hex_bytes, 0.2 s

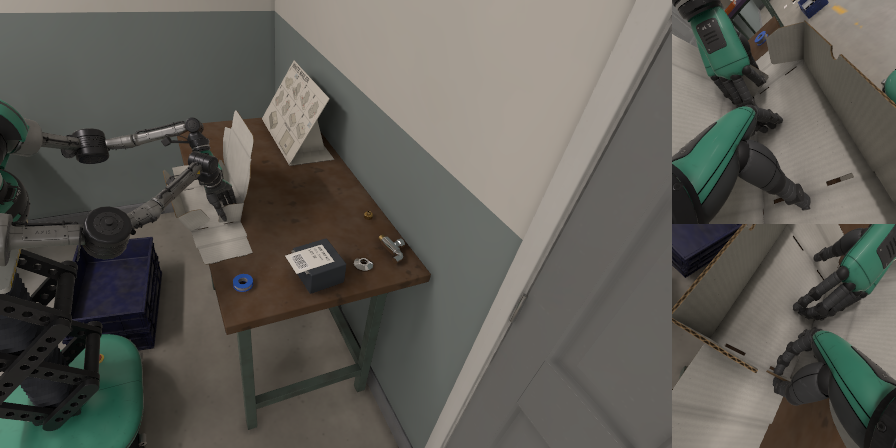R -284 854 1065, 36 89 -27, -22 36 91, 40, tips 16 39 123, 23 51 120, 4 136 116, -14 120 116, -28 106 101. L -377 874 1222, 1 100 -1, -52 1 85, 96, tips 15 15 122, 21 -108 123, 4 -108 124, -13 -108 121, -27 -104 102. Base. Camera 1771, 5 63 78, 100 -8 0

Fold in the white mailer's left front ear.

81E82E84D800800800BE680080080080080080080080080080080080080080080082085B70380C80B7AA0008008008008008008008008008008008008007F980E806800800800
